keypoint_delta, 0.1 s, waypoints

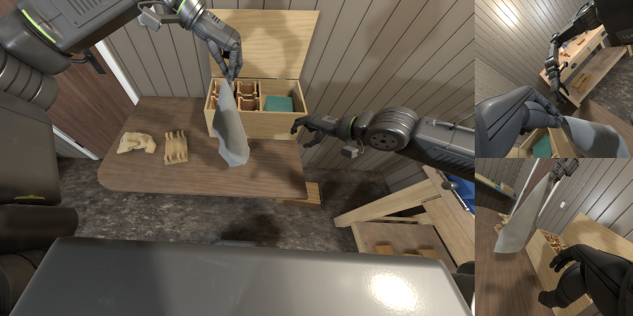R 193 377 313, -29 95 14, -57 -29 77, 42, tips 13 12 104, 20 66 105, 6 67 105, -8 34 55, -18 33 50. L -19 209 357, 13 99 -3, -97 13 20, 0, tips 10 -37 105, 19 -42 105, 4 -43 107, -9 -36 47, -18 -35 43. Base. Head 3 57. Camera 612, 0 84 54, 100 0 0

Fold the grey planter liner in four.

R492500531477492481485497477t500500500i501499500m499501500r500500499l500500500 L497501495496500502505499500t505478492i498511495m500512493r500500500l501501501 B500499500 E500499
